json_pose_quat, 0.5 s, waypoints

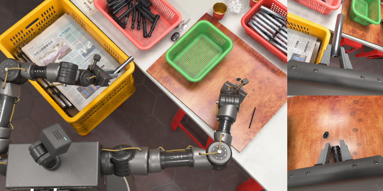R 454 -796 28, 51 -40 -76, -61 -79 1, 26. L 484 -208 172, 38 -56 -74, -69 -70 18, 22. Camera -242 -405 1867, 34 3 -94, -1 -100 -4
{"right": {"position": [0.454, -0.796, 0.028], "rotation": [0.115, 0.888, -0.301, 0.329], "gripper": 0.026}, "left": {"position": [0.484, -0.208, 0.172], "rotation": [0.211, 0.874, -0.324, 0.295], "gripper": 0.022}}

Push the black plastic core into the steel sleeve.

{"right": {"position": [0.455, -0.796, 0.038], "gripper": 0.001}, "left": {"position": [0.482, -0.206, 0.182], "rotation": [0.227, 0.880, -0.303, 0.285], "gripper": 0.000}}
